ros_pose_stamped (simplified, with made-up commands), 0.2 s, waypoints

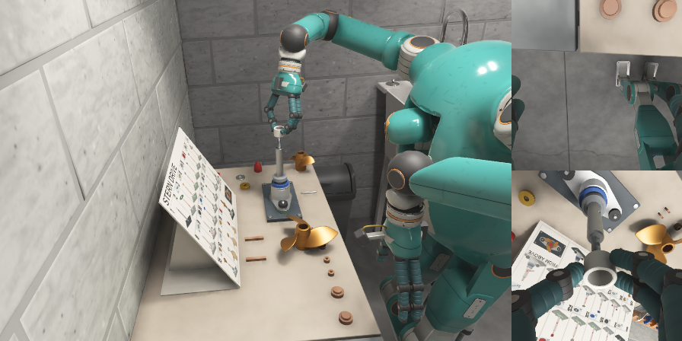R 439 -159 1043, 21 24 -95, -72 70 2, 22, tips 0 -19 146, 12 19 147, -12 22 147. L 276 307 906, 0 0 -100, 0 -100 0, 126, tips 0 75 145, 12 -74 147, -12 -74 147. Base. Camera 535 842 1453, -2 -88 -47, -100 5 -5
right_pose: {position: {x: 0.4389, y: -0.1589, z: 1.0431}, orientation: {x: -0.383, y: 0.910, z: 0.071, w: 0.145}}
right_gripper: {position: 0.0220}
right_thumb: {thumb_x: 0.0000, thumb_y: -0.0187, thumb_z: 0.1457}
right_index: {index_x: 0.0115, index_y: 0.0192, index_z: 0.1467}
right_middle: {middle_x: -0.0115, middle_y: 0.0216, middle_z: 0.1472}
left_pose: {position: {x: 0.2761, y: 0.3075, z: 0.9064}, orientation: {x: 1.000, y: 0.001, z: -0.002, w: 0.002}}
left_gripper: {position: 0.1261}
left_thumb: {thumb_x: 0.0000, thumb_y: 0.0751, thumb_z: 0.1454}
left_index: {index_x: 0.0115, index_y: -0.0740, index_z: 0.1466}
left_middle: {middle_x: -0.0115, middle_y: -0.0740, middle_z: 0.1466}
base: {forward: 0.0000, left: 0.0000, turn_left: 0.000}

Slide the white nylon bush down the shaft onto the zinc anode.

right_pose: {position: {x: 0.4392, y: -0.1589, z: 1.0408}, orientation: {x: -0.383, y: 0.910, z: 0.071, w: 0.144}}
right_gripper: {position: 0.0072}
right_thumb: {thumb_x: 0.0000, thumb_y: -0.0103, thumb_z: 0.1429}
right_index: {index_x: 0.0115, index_y: 0.0177, index_z: 0.1471}
right_middle: {middle_x: -0.0115, middle_y: 0.0117, middle_z: 0.1442}
left_pose: {position: {x: 0.2762, y: 0.3074, z: 0.9067}, orientation: {x: 1.000, y: 0.001, z: -0.001, w: 0.002}}
base: {forward: 0.0000, left: 0.0002, turn_left: 0.000}
